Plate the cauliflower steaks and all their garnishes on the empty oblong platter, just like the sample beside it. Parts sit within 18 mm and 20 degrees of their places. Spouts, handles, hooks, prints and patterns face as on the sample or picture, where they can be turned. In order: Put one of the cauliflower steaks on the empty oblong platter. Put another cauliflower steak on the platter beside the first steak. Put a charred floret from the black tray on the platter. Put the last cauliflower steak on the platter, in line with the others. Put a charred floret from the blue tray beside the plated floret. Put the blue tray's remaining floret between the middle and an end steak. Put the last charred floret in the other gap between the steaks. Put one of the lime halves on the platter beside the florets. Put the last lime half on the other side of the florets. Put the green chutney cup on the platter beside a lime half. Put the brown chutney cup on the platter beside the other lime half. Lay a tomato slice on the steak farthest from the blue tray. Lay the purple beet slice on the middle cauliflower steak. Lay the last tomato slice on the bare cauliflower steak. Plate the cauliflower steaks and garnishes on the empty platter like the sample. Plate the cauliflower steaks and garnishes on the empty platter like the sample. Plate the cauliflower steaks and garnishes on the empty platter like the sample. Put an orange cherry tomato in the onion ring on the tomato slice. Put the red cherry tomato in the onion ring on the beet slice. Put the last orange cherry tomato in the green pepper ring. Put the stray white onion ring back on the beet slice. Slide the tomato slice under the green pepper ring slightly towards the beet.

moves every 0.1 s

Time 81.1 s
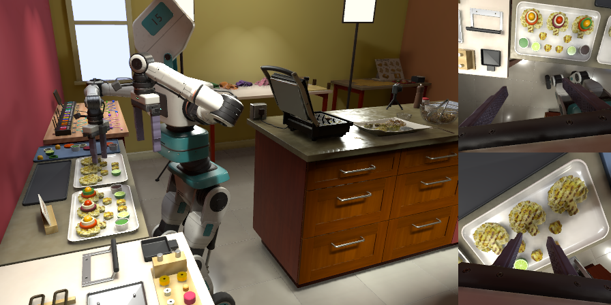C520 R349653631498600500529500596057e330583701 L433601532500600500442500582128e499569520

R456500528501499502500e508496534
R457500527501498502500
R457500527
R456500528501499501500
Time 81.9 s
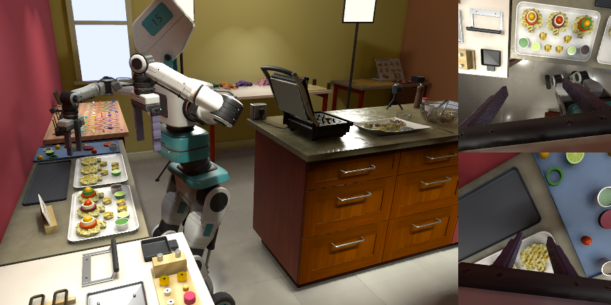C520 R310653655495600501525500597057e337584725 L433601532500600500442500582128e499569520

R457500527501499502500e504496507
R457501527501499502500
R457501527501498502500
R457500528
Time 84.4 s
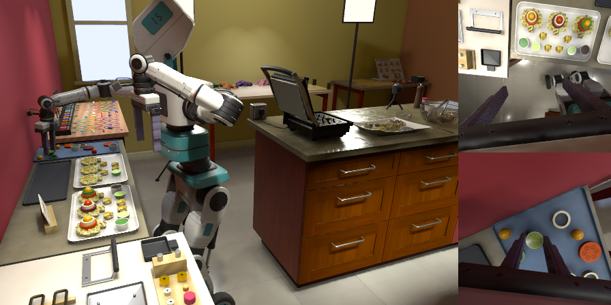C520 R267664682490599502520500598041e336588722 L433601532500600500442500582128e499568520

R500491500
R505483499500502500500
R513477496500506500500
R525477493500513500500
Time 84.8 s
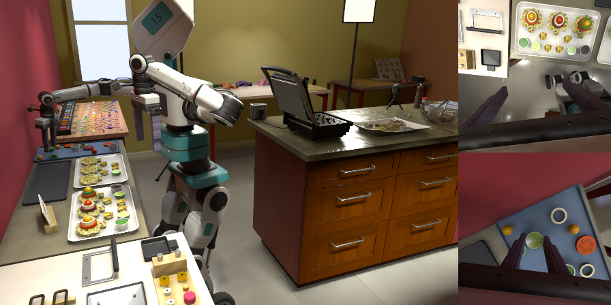C520 R270657681490599503524500597041e337586724 L433601532500600500442500582128e499568520

R537482489500521500500
R545488487500526500500
R548494486500528499500e508496512
R549498485500529499500e506496509
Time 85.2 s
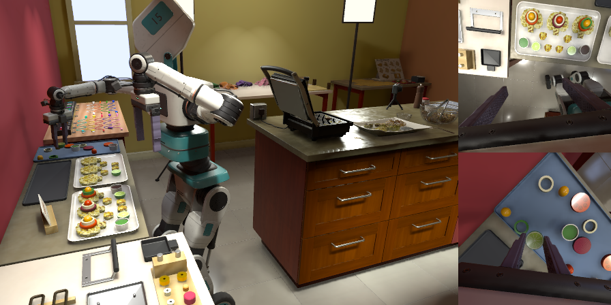C520 R288651676491599506557500582041e341584731 L433601532500600500442500582128e499568520

R549500485500529499500
R549501485499530499500
R549501486499530499500
R549501486500529499500
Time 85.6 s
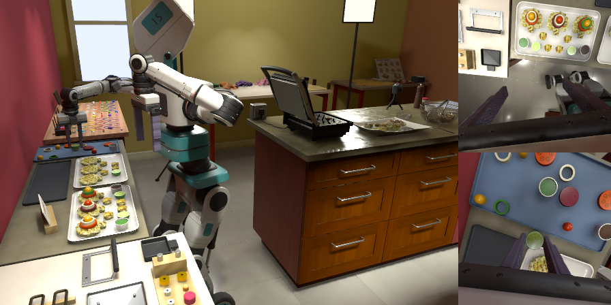C520 R310651670494599509587501549041e342583734 L433601532500600500442500582128e499568520

R549500485500529499500
R549500484500530499500
R549501485500530499500
R549501486499529499500e496497493
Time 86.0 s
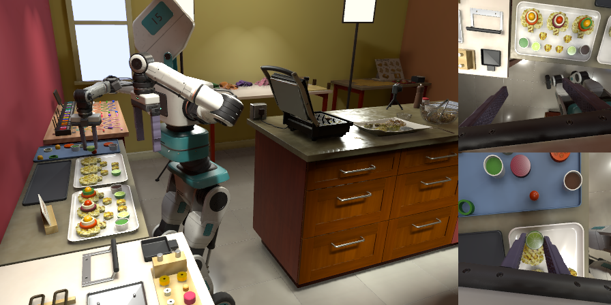C520 R331651664498599511600501507041e341584731 L433601532500600500442500582128e499568520

R548502485499529499500
R546504486500530499500
R544507487500530499500
R536510489499526499500
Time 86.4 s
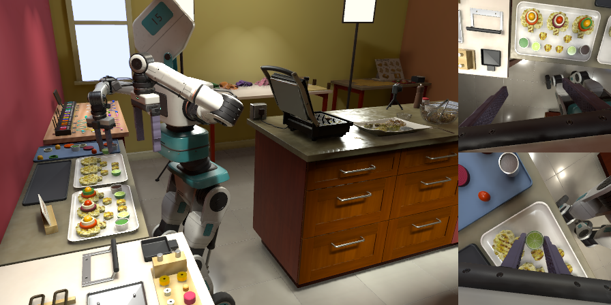C520 R350653659503599510595501468041e337583726 L433601532500600500442500582128e499568520

R524513493499520499500
R512512496500513499500
R504506498
R501501499500501500500
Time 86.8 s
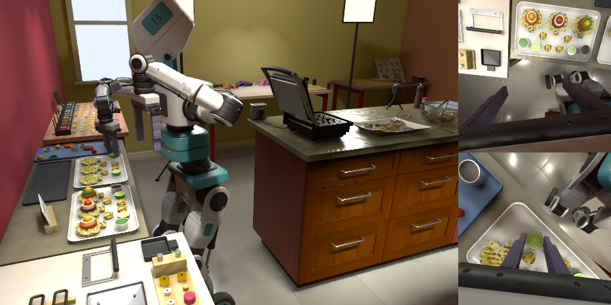C520 R359658656506599509583500445041e336585723 L433601532500600500443500582128e499568520

hold
hold
hold
R499508500
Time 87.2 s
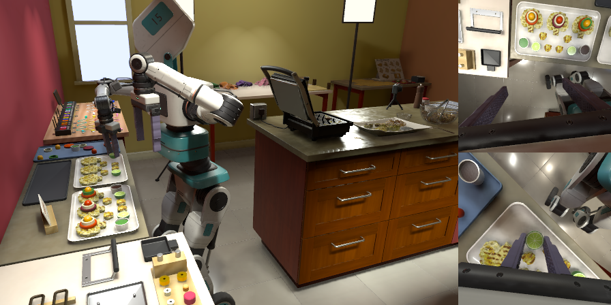C520 R359657656506599509583500445041e336585723 L433601532500600500442500582128e499568520

R499515500
R500515500
R500510500500500500510
R500504500
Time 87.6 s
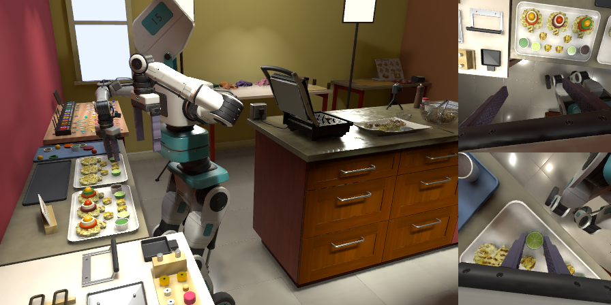C520 R359663656506599509583500445041e336588722 L433601532500600500442500582128e499568520

hold
hold
R500499500
R499493501
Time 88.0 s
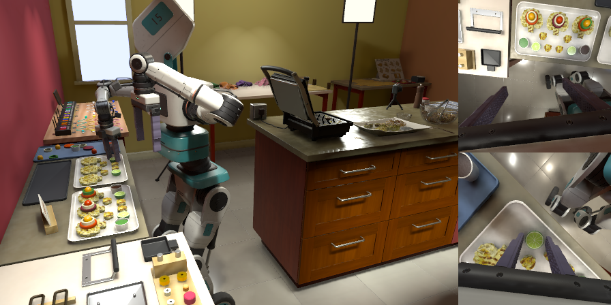C520 R359663656506599509583500445051e336588722 L433601532500600500442500582128e499568520

R496486502499500500510
R488481508
R478479515499500501500
R469483523499500501500
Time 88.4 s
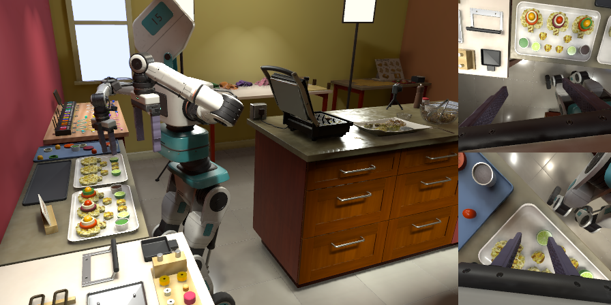C520 R351654661505600507583500445061e339585729 L433601532500600500442500582128e499568520

R462489527499500501500
R458495529499500501500
R457498530499500501500
R457500530499500501500
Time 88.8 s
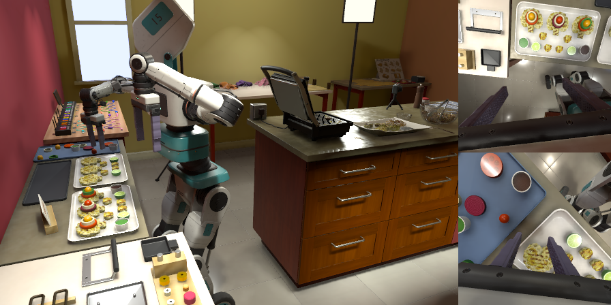C520 R333652673504600505583499445061e348585742 L433601532500600500442500582128e499568520

R457500530499500502500
R457500530499500502500
R458500529499500502500
R458501529
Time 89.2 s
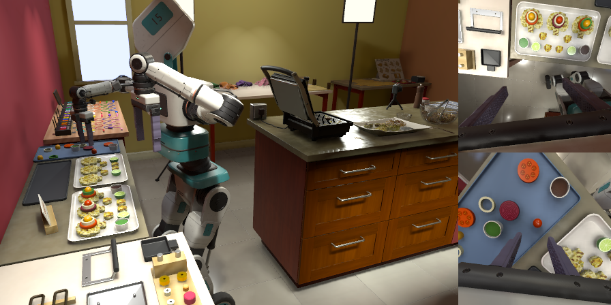C520 R314652686503600503583499445061e353586747 L433601532500600500442500582128e499568520

R458501529499500502500
R459503528
R463504525499500502500e497498497
R472507519499500502500e497498497
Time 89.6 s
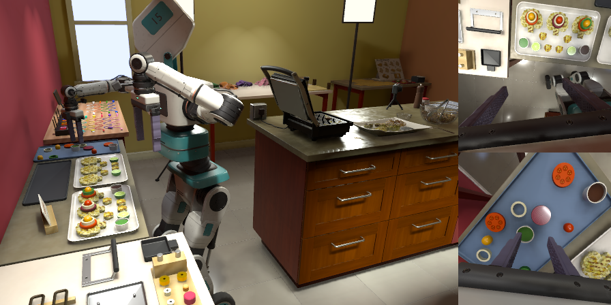C520 R298653697501600501583499444061e353585747 L433601532500600500442500582128e499568520

R481509512e498500498
R491506506e499501499
R497502501500500501500e501500501
Re501500501
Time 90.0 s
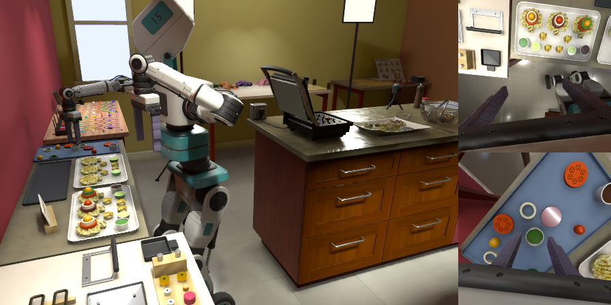C520 R293656700500600500583500444061e352585746 L433601532500600500442500582128e499568520

hold
R500501500
R500510500
R500519500
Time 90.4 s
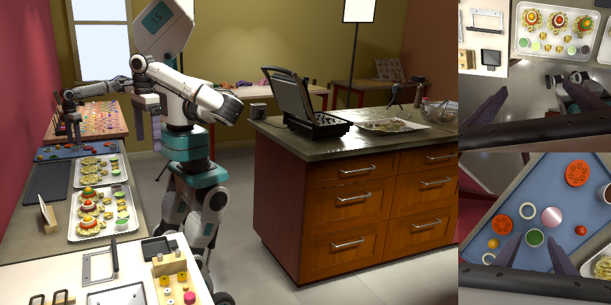C520 R293658700500600500583500444061e352586746 L433601532500600500442500582128e499568520

R500518499
R500511500
R500505500
hold
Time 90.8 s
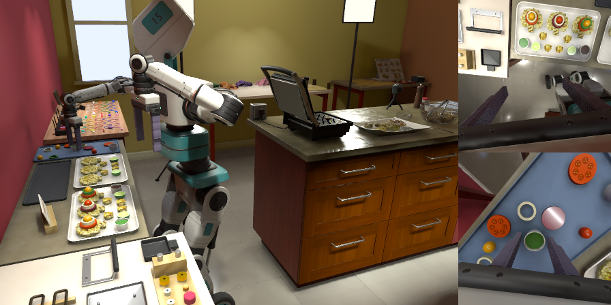C520 R293663700500600500583500444061e352586746 L433601532500600500442500582128e499568520

hold
R500500500500500500483
hold
hold
hold
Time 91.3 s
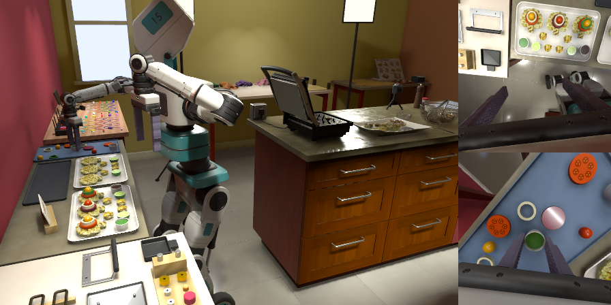C520 R293663700500600500583500444046e352586746 L433601532500600500442500582128e499568520

R500499500
R500493500
R501486499500500500497
R507478492
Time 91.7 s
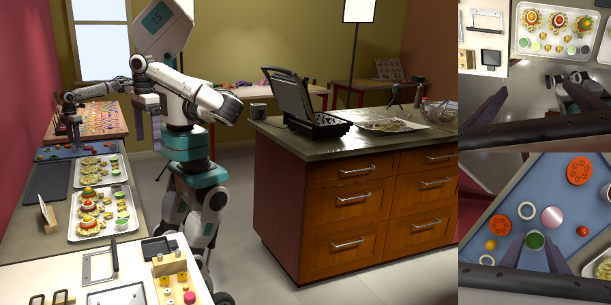C520 R294659700500600500583500444046e352586746 L433601532500600500442500582128e499568520

R514473483
R523477472
R530484463
R533491459
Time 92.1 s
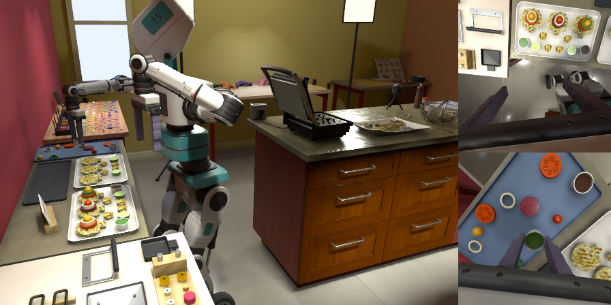C520 R305650686499600500583501444046e352585745 L433601532500600500442500582128e499568520

R534496458e491496491 Le500501500
R535499458e488495487
R535500457e486496484
R535501457
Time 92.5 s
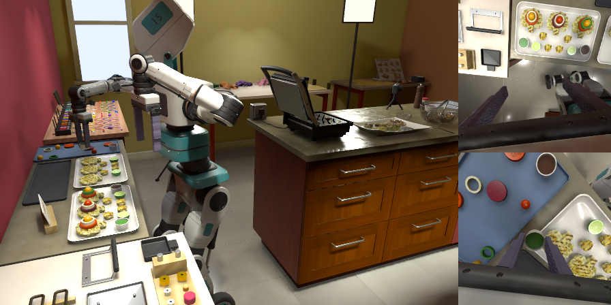C520 R318650670499600501583501444046e347584740 L433601532500600500442500582128e499568520

R534500458
R535499458
R535500458
R535500457
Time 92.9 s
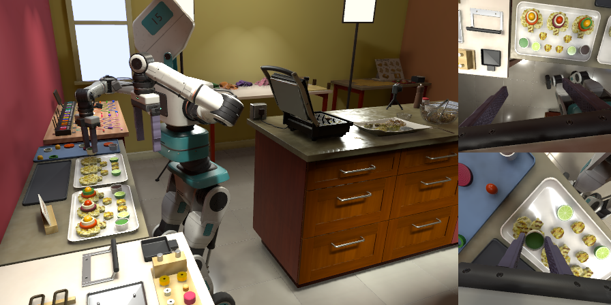C520 R336650649500600501583501444046e338583726 L433601532500600500442500582128e499568520

R534500457e481496458
R534500458e484493454
R535500458
R534499458499500500500
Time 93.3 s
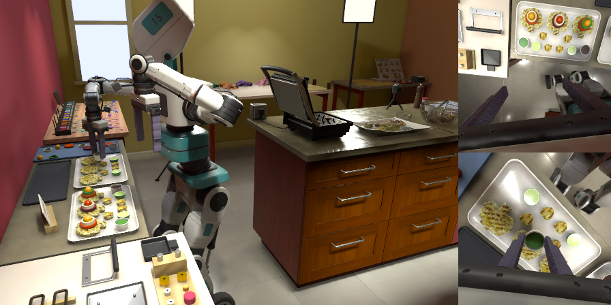C520 R350650633500600501583501444046e331581705 L433602532500600500442500582128e499568520

R534499457
R535501457
R534501458
R532503460
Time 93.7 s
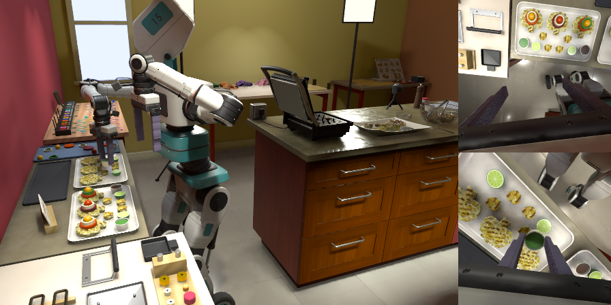C520 R367650612500600501583501444046e330580680 L433601531500600500442500582128e499568520

R530506464
R522510473e508502467
R514512483
R506508492
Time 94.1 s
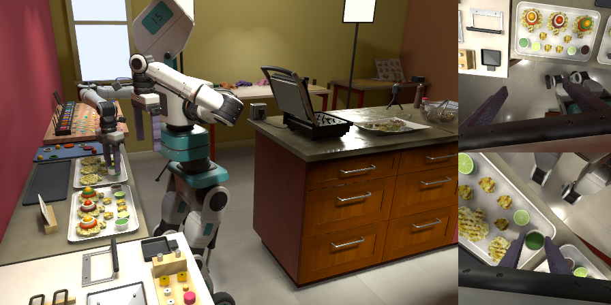C520 R376654602500600500583501444046e334582664 L433601531500600500442500582128e499568520

hold
hold
hold
R500511500
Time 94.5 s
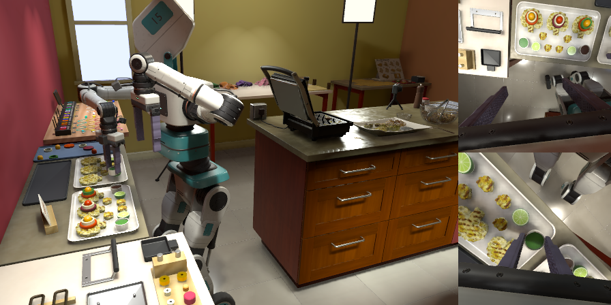C520 R376655602500600500583500444046e334582664 L433601532500600500442500582128e499568520

R500522500
R501520500
R500511500500500500509
R500504500
